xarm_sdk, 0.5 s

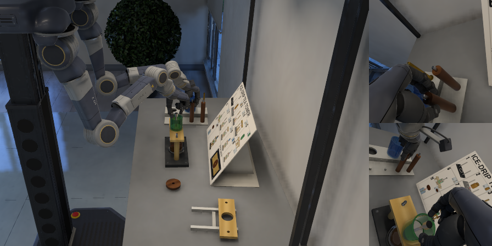R 448 67 199, 1 1 -100, 77 64 1, 19, tips 15 23 124, 15 71 126, 7 43 71, -10 40 62, -22 39 57. L 536 326 104, 0 0 -100, -77 -64 0, 14, tips 15 -33 124, 24 -62 125, 7 -61 125, -10 -40 61, -21 -40 55. Base. Camera 384 -1288 939, 6 86 -50, 100 -6 2
right.set_servo_cartesian([448.0, 67.0, 198.8, 179.2, -0.5, 129.5])
right.set_gripper_position(171)
right.move_thumb(14.8, 23.0, 124.4)
right.move_index(14.5, 71.5, 125.9)
right.move_middle(6.7, 43.2, 71.2)
right.move_ring(-9.7, 39.7, 62.4)
right.move_little(-21.7, 39.2, 56.8)
left.set_servo_cartesian([536.1, 325.9, 103.8, 180.0, -0.1, -50.4])
left.set_gripper_position(120)
left.move_thumb(15.1, -33.2, 123.8)
left.move_index(24.2, -62.1, 125.1)
left.move_middle(6.6, -61.4, 124.8)
left.move_ring(-9.8, -40.2, 61.4)
left.move_little(-20.8, -40.0, 55.1)
base.move(0.0, 0.0, 0.0)

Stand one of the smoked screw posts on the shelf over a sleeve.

right.set_servo_cartesian([448.4, 66.9, 200.3, 179.2, -0.5, 129.5])
right.set_gripper_position(174)
right.move_thumb(15.0, 23.3, 124.5)
right.move_index(14.4, 71.3, 125.8)
right.move_middle(6.1, 43.5, 74.0)
right.move_ring(-9.7, 40.3, 66.2)
right.move_little(-21.4, 38.9, 59.3)
left.set_servo_cartesian([536.3, 325.8, 112.9, 180.0, -0.1, -50.4])
left.set_gripper_position(0)
left.move_thumb(16.8, -50.5, 117.8)
left.move_index(22.7, -54.3, 122.7)
left.move_middle(5.8, -52.8, 121.7)
left.move_ring(-9.7, -41.1, 57.2)
left.move_little(-21.2, -40.9, 51.7)
base.move(0.0, 0.1, 0.0)
